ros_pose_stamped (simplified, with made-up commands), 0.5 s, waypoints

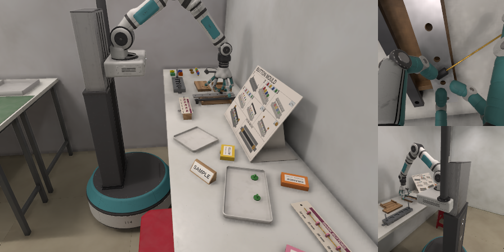R 617 -21 849, 0 0 -100, 90 43 0, 26, tips 0 -21 132, 112 -37 130, 13 17 133, -12 17 133, -112 -36 130. Base. Camera 239 -1378 1366, 11 87 -48, 99 -13 0
pose: {position: {x: 0.6174, y: -0.0213, z: 0.8495}, orientation: {x: -0.534, y: -0.846, z: 0.001, w: 0.001}}
gripper: {position: 0.0262}
thumb: {thumb_x: 0.0000, thumb_y: -0.0210, thumb_z: 0.1324}
index: {index_x: 0.1125, index_y: -0.0367, index_z: 0.1295}
middle: {middle_x: 0.0126, middle_y: 0.0173, middle_z: 0.1329}
ring: {ring_x: -0.0121, ring_y: 0.0170, ring_z: 0.1325}
little: {little_x: -0.1117, little_y: -0.0359, little_z: 0.1304}
base: {forward: 0.0000, left: 0.0000, turn_left: 0.000}

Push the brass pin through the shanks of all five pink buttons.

pose: {position: {x: 0.6180, y: -0.0210, z: 0.8345}, orientation: {x: -0.534, y: -0.846, z: 0.000, w: 0.001}}
gripper: {position: 0.0265}
thumb: {thumb_x: 0.0000, thumb_y: -0.0216, thumb_z: 0.1328}
index: {index_x: 0.1127, index_y: -0.0369, index_z: 0.1294}
middle: {middle_x: 0.0129, middle_y: 0.0177, middle_z: 0.1324}
ring: {ring_x: -0.0120, ring_y: 0.0170, ring_z: 0.1326}
little: {little_x: -0.1125, little_y: -0.0363, little_z: 0.1291}
base: {forward: -0.0002, left: -0.0001, turn_left: 0.000}
